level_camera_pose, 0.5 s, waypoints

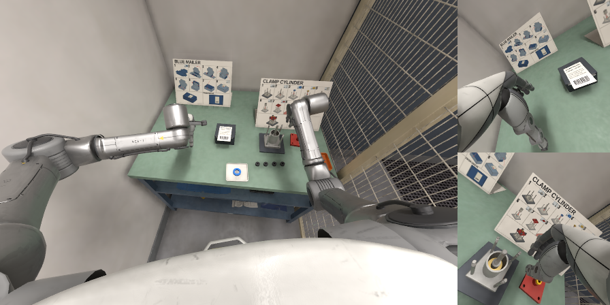R 331 580 608, 0 100 0, 9 0 100, 20, tips 16 34 133, 25 70 136, 7 70 135, -11 43 71. L -173 546 494, 0 100 0, 16 0 -99, 104, tips 9 10 133, 25 -112 135, 6 -113 135, -11 -113 131. Base. Camera 755, 0 82 58, 100 0 0
R583645402500600500509500600020t500500500i500500500m500500500r500500500 L457637373500600500516500401104t500500500i500500500m500500500r500500500 B500500500

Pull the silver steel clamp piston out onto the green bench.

R567640400500600500509500600023t500497500m500501500r501500500
